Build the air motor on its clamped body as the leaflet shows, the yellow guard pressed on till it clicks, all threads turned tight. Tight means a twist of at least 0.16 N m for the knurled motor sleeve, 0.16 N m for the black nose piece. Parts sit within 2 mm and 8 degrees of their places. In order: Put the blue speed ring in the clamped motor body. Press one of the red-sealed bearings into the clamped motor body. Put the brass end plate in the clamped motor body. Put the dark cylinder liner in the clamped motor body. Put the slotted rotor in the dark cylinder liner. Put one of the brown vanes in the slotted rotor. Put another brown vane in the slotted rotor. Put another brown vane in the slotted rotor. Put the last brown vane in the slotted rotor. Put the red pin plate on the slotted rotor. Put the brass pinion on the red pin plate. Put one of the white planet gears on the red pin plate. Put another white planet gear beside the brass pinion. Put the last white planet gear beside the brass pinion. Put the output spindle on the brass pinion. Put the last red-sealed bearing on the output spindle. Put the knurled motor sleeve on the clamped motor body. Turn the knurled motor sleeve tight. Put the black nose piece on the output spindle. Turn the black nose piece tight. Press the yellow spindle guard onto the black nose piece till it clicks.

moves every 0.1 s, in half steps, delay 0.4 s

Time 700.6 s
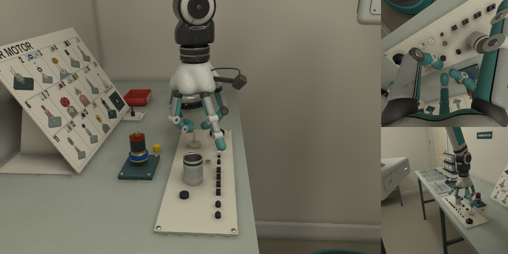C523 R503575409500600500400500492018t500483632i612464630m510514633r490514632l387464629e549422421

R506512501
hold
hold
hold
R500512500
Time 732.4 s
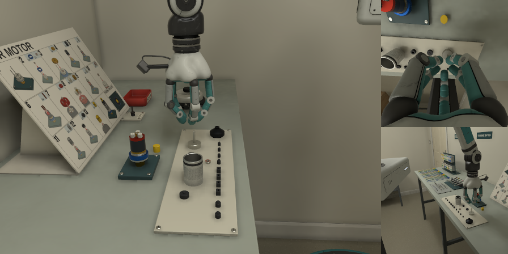C523 R496572423500600500581500559020t500482647i517494647m510514647r489515647l483494647e548421429

R507510504
R505510503l501500500
R504508502
R502504501
hold
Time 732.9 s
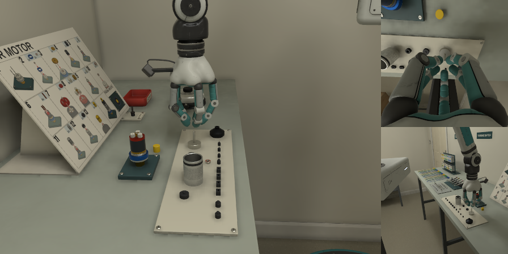C523 R498574425500600500581500558020t500482647i518494647m510514647r489515647l482495646e548422430

hold
hold
R502514501
R502530501
R503534499
R502526501
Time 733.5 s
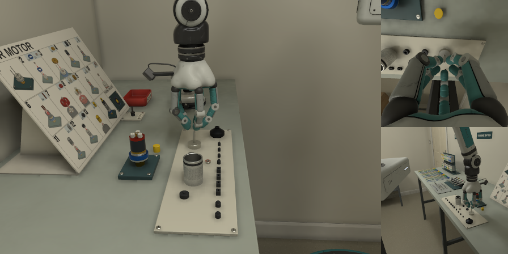C523 R498576425500600500581500558020t500482647i518494647m510514647r489515647l483495646e547424431

R504514502
hold
hold
Rt500502500i498501500m499498500r501499500l501500500
Rt500505500i495502500m497496500r503496500l504501500
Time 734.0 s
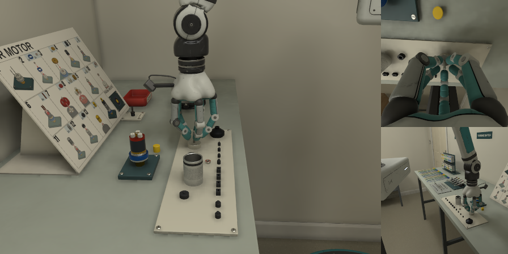C523 R498583425501600500581500558020t500482647i518494647m510514647r489515647l483495646e543429430

Rt500505500m497496500
Rt500505500i495502500m497495500r503496500l505502500
Rt500505500i494502500m496495500r503496500l505502500
Rt500505500i494502500m496495500r503496500l505502500
Rt500506500i494502499m495494501r504495500l505502500
Rt500507500i492503501m495493501r505494501l507502501
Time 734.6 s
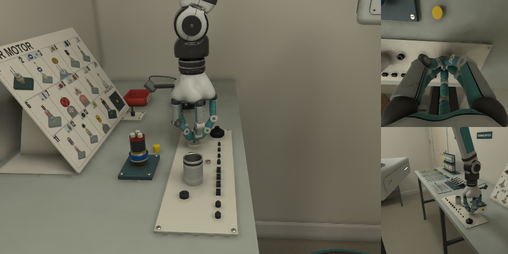C523 R498583425500600500581500558012t500486647i514496647m508511647r491512647l486495647e543429430

Rt500507499r506493501l508502501
R503494499t500508495i488504494m492488494r507491493l510503494
R501488498t500511494i484505493m491486493r509487493l514504493
R496472495t500512493i482505491m488483490r511485491l517505491
R487454491l516505492
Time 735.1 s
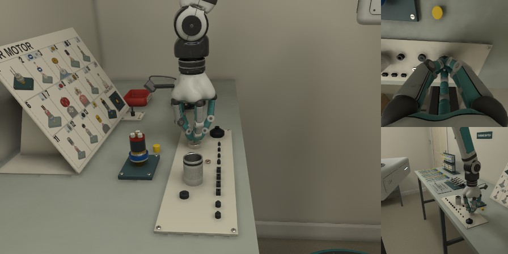C523 R498583425500600500581500558006t500490649i511497651m506509652r493509651l489497650e543429430

R469440474500498500500m488482489r511485490l517505491
R447436458500496500500t500512493i483506491r512484489l518506489
R434438446
R426442442500498500500m489483490
R426450442500496500500
